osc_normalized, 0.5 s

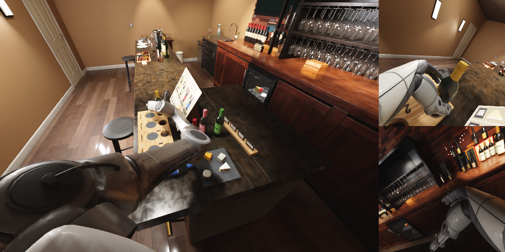R 670 -432 351, 80 44 -40, 48 -88 0, 104, tips 9 -10 133, 25 112 135, 6 113 135, -11 113 131. L 745 629 111, 78 32 -53, 38 -92 0, 66, tips 12 -10 134, 25 -91 136, 6 -92 135, -11 -43 71. Base. Head 29 41. Camera 130 40 638, 65 37 -66, 49 -87 0

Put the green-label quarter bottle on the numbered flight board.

[0.001, 0.003, 0.001, 0.000, 0.000, 0.000, -1.00, 0.000, 0.000, 0.000, 0.000, 0.000, 0.000, 0.000, 0.000, 0.000, 0.000, 0.000, 0.000, -0.082, -0.026, 0.017, -0.009, 0.004, 0.007, -0.26, 0.000, 0.000, 0.000, 0.000, 0.000, 0.000, 0.000, 0.000, 0.000, 0.000, 0.000, 0.000, 0.000, 0.000, 0.000, 0.000, 0.000]
